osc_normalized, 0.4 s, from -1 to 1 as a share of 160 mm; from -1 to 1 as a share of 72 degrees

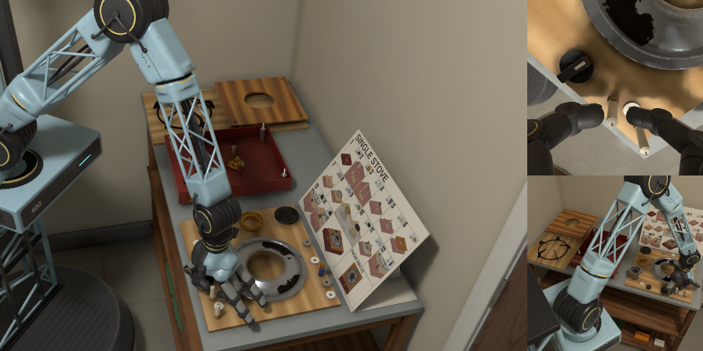R 630 2 43, 0 -1 -100, 99 -14 0, 23, tips 0 -24 158, 30 124 157, 0 22 160, -30 122 159. Base. Camera 999 -851 1247, -23 72 -65, 93 37 8

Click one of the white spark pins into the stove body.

[-0.003, 0.001, -0.007, 0.000, 0.000, 0.000, 0.76, 0.000, 0.023, -0.001, 0.000, 0.000, 0.000, 0.000, -0.021, 0.000, 0.000, 0.000, 0.000, 0.000, 0.000, 0.000]
